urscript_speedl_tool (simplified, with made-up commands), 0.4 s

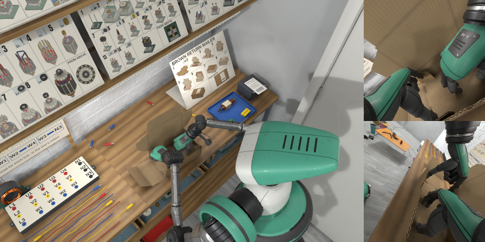R 21 1393 858, -2 100 2, -86 -1 -52, 48, tips 14 15 124, 24 78 125, 7 78 125, -10 40 67, -21 39 59. L -77 1353 806, -4 100 5, 61 7 -79, 66, tips 15 8 124, 16 -101 125, 6 -44 74, -10 -40 66, -22 -39 59. Base. Camera 1410, 1 79 61, 100 -1 0

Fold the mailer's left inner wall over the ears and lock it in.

right: speedl(in_tool([0.000, 0.000, 0.000, 0.00, 0.00, 0.00]), a=5)
right: rq_move(169)
right: set_thumb([0.000, 0.000, 0.000])
right: set_index([0.000, 0.000, 0.000])
right: set_middle([0.000, 0.000, 0.000])
right: set_ring([0.000, 0.000, 0.000])
right: set_little([0.000, 0.000, 0.000])
left: speedl(in_tool([0.020, 0.000, -0.001, 0.00, 0.00, 0.00]), a=5)
left: rq_move(62)
left: set_thumb([0.003, 0.002, 0.000])
left: set_index([-0.002, 0.010, 0.005])
left: set_middle([0.000, 0.000, 0.000])
left: set_ring([0.000, 0.000, 0.000])
left: set_little([0.000, 0.000, 0.000])
set_base([0.000, 0.000, 0.000])
